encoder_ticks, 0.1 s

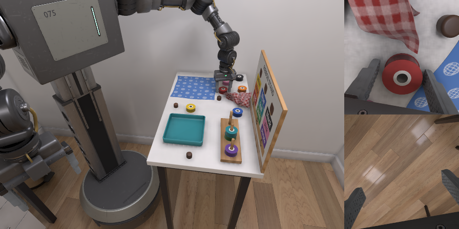R joints 110 44 -114 113 -76 10 157, 484 -315 1048, 0 0 -100, 0 100 0, 110. L joints 75 71 -120 81 -45 1 -123, 381 610 794, 1 0 -100, -71 -71 0, 61. Torso joints 808. Base. Camera 878 -302 1451, -55 54 -63, 73 68 -6
3305,2548,752,3335,1186,2159,3839,110,2901,2858,686,2972,1532,2064,648,61,808,0,0,2048

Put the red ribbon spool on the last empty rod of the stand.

3305,2547,752,3334,1187,2160,3838,110,2901,2857,686,2970,1532,2065,648,57,808,0,0,2048
